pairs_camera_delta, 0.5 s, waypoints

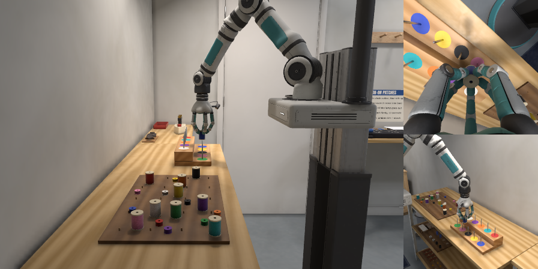R 2 -18 1518, 0 99 17, -30 16 -94, 25, tips 0 -19 146, 19 -6 146, 13 17 146, -12 17 146, -20 -6 146. Base. Camera 396, 1 -98 -18

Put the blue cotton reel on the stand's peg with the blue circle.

position x=+2 y=-23 z=+176 rotation rx=+0.5 ry=+1.0 rz=+0.0 grip=-15 thumb thumb_x=+0 thumb_y=+9 thumb_z=-5 index index_x=-13 index_y=+3 index_z=-7 middle middle_x=-10 middle_y=-11 middle_z=-7 ring ring_x=+10 ring_y=-13 ring_z=-9 little little_x=+13 little_y=+6 little_z=-8 | base forward=+0 left=+0 turn_left=+0.0
